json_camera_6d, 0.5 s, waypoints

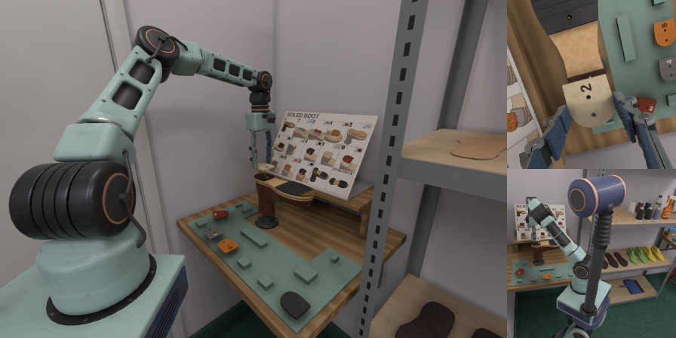R 32 -30 858, 5 95 32, -78 24 -58, 60. Base. Camera 1284, -4 -95 -32
{"arm": {"position": [0.032, -0.030, 0.858], "rotation": [0.628, 0.224, -0.746, -0.777, 0.236, -0.583], "gripper": 0.060}, "base": [0.000, 0.000, 0.000]}

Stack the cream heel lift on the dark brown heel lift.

{"arm": {"position": [0.033, -0.013, 0.862], "rotation": [0.628, 0.224, -0.746, -0.777, 0.237, -0.583], "gripper": 0.052}, "base": [0.000, 0.000, 0.000]}
